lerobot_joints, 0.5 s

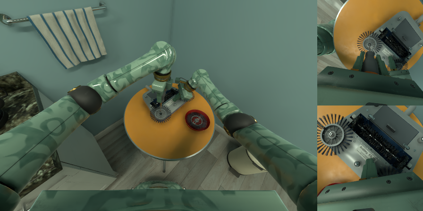R joints 58 10 -31 51 89 -99 -53, 611 -106 811, 3 51 -86, 99 12 11, 0. L joints 77 2 -65 77 115 -139 -171, 506 -10 948, 0 2 -100, 94 -34 -1, 32. Torso joints 306. Base. Head 0 52. Camera 152 0 1334, 62 0 -79, 0 -100 0
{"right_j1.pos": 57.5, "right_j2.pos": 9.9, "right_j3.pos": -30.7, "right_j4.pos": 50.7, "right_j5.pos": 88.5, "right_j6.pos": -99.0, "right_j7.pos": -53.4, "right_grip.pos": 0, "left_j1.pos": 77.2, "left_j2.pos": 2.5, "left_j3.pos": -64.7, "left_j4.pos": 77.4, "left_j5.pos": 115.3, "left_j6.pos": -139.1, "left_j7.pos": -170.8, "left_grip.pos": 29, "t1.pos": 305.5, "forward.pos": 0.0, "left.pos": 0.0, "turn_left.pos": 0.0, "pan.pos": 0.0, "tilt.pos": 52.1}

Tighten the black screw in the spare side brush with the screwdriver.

{"right_j1.pos": 57.4, "right_j2.pos": 9.5, "right_j3.pos": -30.9, "right_j4.pos": 49.6, "right_j5.pos": 87.7, "right_j6.pos": -98.1, "right_j7.pos": -54.4, "right_grip.pos": 0, "left_j1.pos": 79.9, "left_j2.pos": 4.8, "left_j3.pos": -70.9, "left_j4.pos": 77.8, "left_j5.pos": 114.6, "left_j6.pos": -129.5, "left_j7.pos": -134.3, "left_grip.pos": 0, "t1.pos": 305.2, "forward.pos": 0.0, "left.pos": 0.0, "turn_left.pos": 0.0, "pan.pos": 0.0, "tilt.pos": 52.1}
